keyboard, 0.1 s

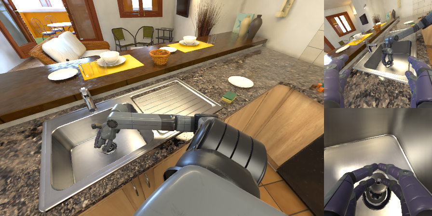R -370 665 426, -55 81 -20, -34 1 94, 0, tips 22 -8 176, 22 8 176, -22 18 176, -22 -18 176. L -521 343 125, 37 29 88, 82 34 -46, 151, tips 22 88 176, 22 -88 176, -22 -88 176, -22 88 176. Camera 1446, 0 66 75, 100 0 0

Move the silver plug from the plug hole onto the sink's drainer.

R> r6
